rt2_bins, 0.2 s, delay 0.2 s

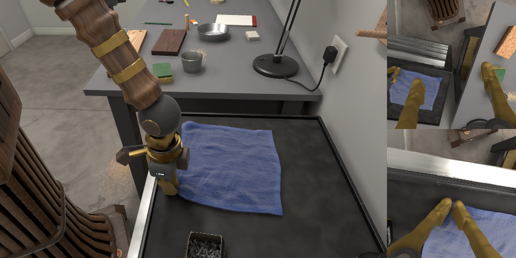R 454 -293 886, 1 0 -100, 54 84 0, 3. L 430 -5 1117, 0 0 -100, 0 100 0, 100. Camera 385 -606 1353, 28 68 -68, 92 -39 -2

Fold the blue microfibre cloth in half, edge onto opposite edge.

0 128 128 128 128 128 128 250 128 128 128 128 128 128 0
